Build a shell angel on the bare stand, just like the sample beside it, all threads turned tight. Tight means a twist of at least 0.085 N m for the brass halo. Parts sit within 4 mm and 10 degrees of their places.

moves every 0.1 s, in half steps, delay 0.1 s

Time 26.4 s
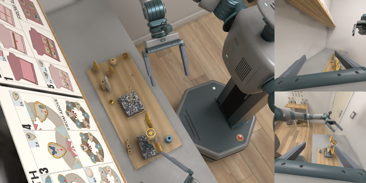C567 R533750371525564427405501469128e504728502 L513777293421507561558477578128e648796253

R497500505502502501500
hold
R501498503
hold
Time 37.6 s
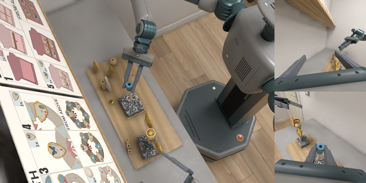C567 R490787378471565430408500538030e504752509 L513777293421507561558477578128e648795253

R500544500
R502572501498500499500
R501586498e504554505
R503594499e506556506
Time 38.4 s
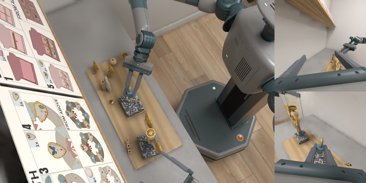C567 R490808378471565430408501538030e505764510 L513777293421507561558477578128e648796253

R500598500e509558497
R500594500e509552497
R500588500
R500572500
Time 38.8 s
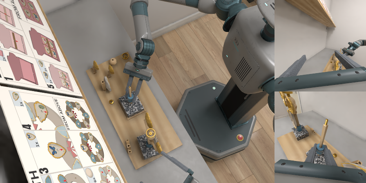C567 R490823378471565430408500538030e507773510 L513777293421507561558477578128e648796253

R502556501
R502540501
R502528501
hold
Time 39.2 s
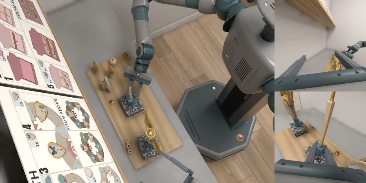C567 R490832378471565430408500538030e508779510 L513778293421507561558477578128e648796253

R502508501
hold
hold
R502502501500500500515
hold
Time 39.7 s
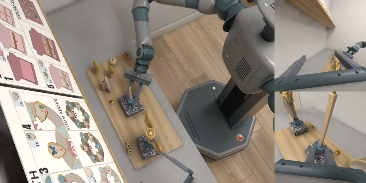C567 R490833378471565430408500538030e509781510 L513777293421507561558477578128e648796253

hold
hold
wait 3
R508482517
R515468534
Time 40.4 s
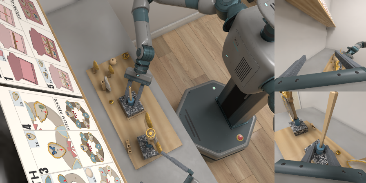C567 R490833378471565430408500538045e509781510 L513777293421507561558477578128e648796253

R518456548
R517454550504504498500
R503452550512512493500e497446522
R488450550522520488500
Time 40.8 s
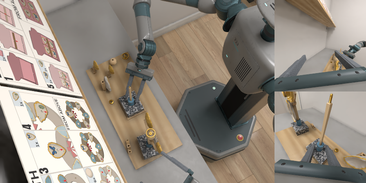C567 R492828383471565430408500539045e511778515 L513777293421507561558477578128e648796253

R473450554530526484500
R463450555534530482500
R454450554536532478500
R448452552534532477500
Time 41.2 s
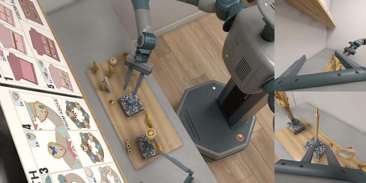C567 R489821391468575443413501549045e508767515 L513778293421507561558477578128e648796253

R442458548534532475500
R438462543534534475494
R432468536532534473500
R428474531531534472500
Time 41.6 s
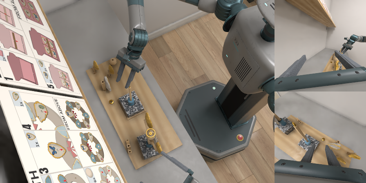C567 R480815398470588463423501564040e504758508 L513777293421507561558477578128e648796253

R426482525529534471500e471458425 Le494502501
R423488521527532470500
R425494515526532469500
R426500510524532468500
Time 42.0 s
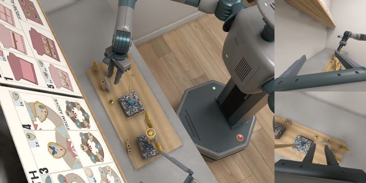C567 R468812402480596482436501577039e499751498 L513777293421507561558477578128e648795253

R433508506523530470500
R443510503518526473500
R463508502512518482500
hold
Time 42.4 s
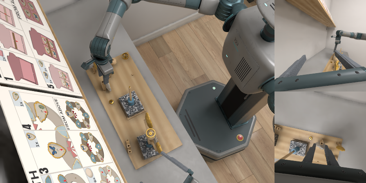C567 R457813403495600496449501586039e496749484 L513778293421507561558477578128e648795253

R493502503
hold
hold
hold
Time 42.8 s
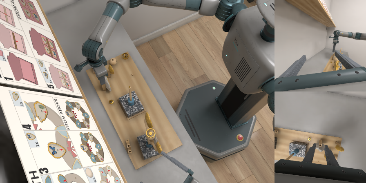C567 R455813403499600499453501588039e495749480 L513777293421507561558477578128e648795253

R501518503499502502500
R501538503
R502562504501502503500
R501572503501502503500
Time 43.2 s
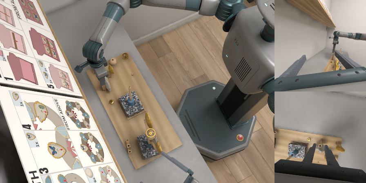C567 R455817403499600499453501588039e495750480 L513778293421507561558477578128e648795253

R501570503
R502558501
R502546501
R502534501
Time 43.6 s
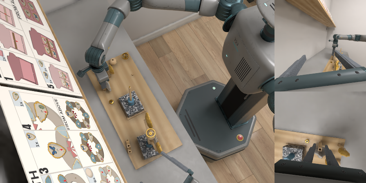C567 R455827403498600499454500589039e495756480 L513778293421507561558477578128e648795253

R502522501
R501512503
hold
hold
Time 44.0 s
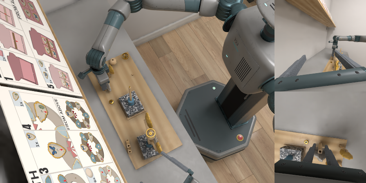C567 R455831403498600499454500589039e495758480 L513777293421507561558477578128e648795253

R501498503500502500461
hold
hold
hold
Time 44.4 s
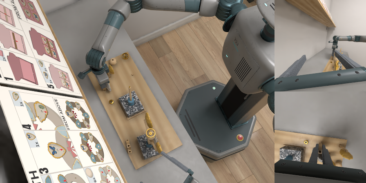C567 R454831403498600499455500589015e495758479 L513778293421507561558477578128e648795253

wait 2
R503474502
R503452502
R503436502
R508432503
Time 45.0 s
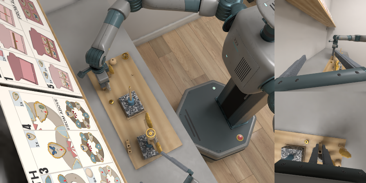C567 R454827403497600499455499589015e495757480 L513778293421507561558477578128e648796253

R518424502
R528412502
R543394500501498498500
R554380495e503434502
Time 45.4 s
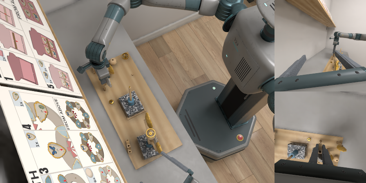C567 R457816403497600499455500589015e495751481 L513778293421507561558477578128e648796253

R564370490
R570366482
R574368475
R580372467501498496500
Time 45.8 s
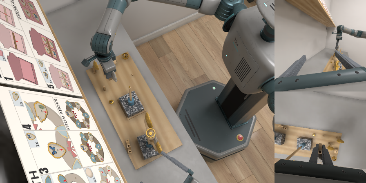C567 R466797401498600499454499589015e496741482 L513777293421507561558477578128e648796253

R583382455
R587392442e508420445
R588412429e510418435
R584434421501500498500e510428427
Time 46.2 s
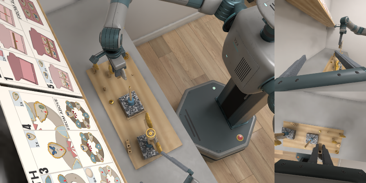C567 R478779394499600500453500588015e497731477 L513777293421507561558477578128e648796253

R572462425
R553484439
R531498461
hold
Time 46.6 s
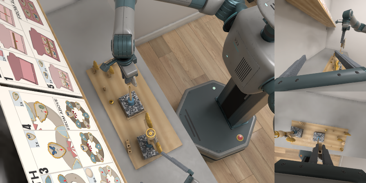C567 R489773382499600500453499588015e498721466 L513778292421507561558477578128e648796253

hold
hold
R503498502
hold
hold
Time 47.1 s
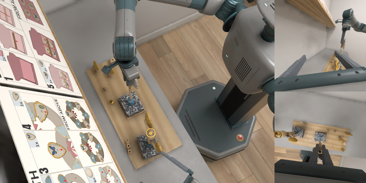C567 R490773381500600500453500588015e498721464 L513777293421507561558477578128e648795253

hold
hold
R502498504
hold
R502498504
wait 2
R501500503
R499504502
R499510502
R499512502
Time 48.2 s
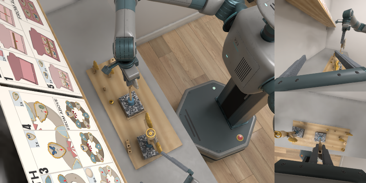C567 R490774381500600500453500588015e498721464 L513778293421507561558477578128e648795253

R501512503
R499512504
R502512504
R502514504
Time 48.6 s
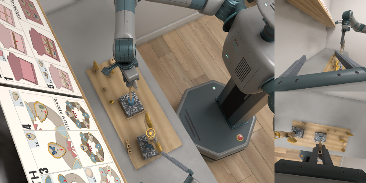C567 R490776381500600500453500588015e498722464 L513778293421507561558477578128e648795253

R502514504
R501512503
R501512503
R502512501
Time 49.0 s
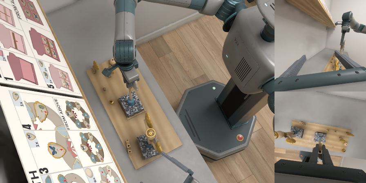C567 R490778381500600500453500588015e497724465 L513778293421507561558477578128e648795253

R502512504
hold
hold
hold
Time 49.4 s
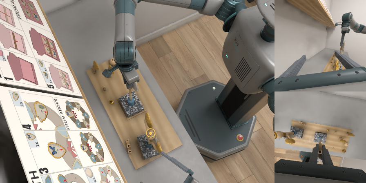C567 R490780381500600500453500588015e497725465 L513778293421507561558477578128e648795253

hold
R501524503
R501550503
R501578503
R501590503
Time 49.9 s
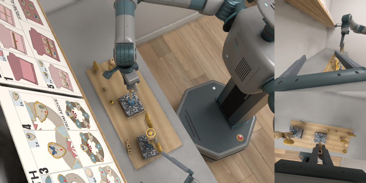C567 R490784381500600500453500588015e497726465 L513777293421507561558477578128e648795253

R502598504
R502600504
R502600504
R501596503
